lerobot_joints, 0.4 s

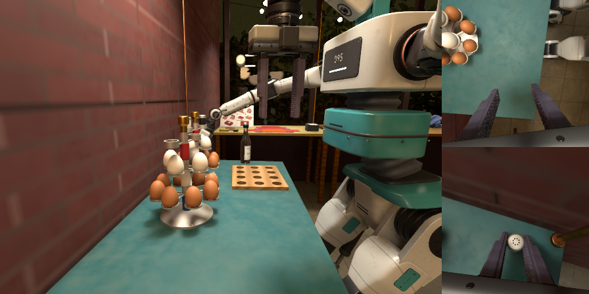R joints 76 54 -101 60 -89 36 5, 646 -468 38, 50 2 -87, 5 -100 0, 28. L joints 106 51 -81 120 -70 103 -12, 361 200 309, 0 0 -100, -99 -11 0, 60. Torso joints 292. Base. Camera 483 698 339, 1 -98 -21, -100 0 -1
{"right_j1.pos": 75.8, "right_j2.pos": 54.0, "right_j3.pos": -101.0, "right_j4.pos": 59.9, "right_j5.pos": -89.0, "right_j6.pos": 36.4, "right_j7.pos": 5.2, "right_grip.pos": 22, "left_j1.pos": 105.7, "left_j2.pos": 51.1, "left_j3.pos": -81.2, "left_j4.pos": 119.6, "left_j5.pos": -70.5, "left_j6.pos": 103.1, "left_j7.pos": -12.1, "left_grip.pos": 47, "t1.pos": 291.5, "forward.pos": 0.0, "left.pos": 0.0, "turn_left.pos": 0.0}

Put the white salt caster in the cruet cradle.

{"right_j1.pos": 84.0, "right_j2.pos": 57.5, "right_j3.pos": -100.9, "right_j4.pos": 66.2, "right_j5.pos": -87.0, "right_j6.pos": 43.9, "right_j7.pos": 1.2, "right_grip.pos": 17, "left_j1.pos": 105.7, "left_j2.pos": 51.1, "left_j3.pos": -81.1, "left_j4.pos": 119.6, "left_j5.pos": -70.4, "left_j6.pos": 103.2, "left_j7.pos": -12.1, "left_grip.pos": 47, "t1.pos": 291.1, "forward.pos": -0.1, "left.pos": 0.0, "turn_left.pos": 0.0}
